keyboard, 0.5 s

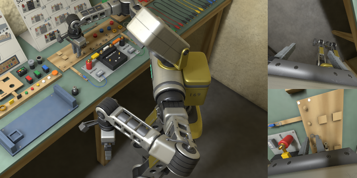R -250 1369 1396, 0 100 0, -74 0 67, 22. L -51 1164 718, 0 100 0, -5 0 100, 110. Base. Camera 2279, 3 76 64, 100 -4 0

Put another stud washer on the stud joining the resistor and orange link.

R> f16
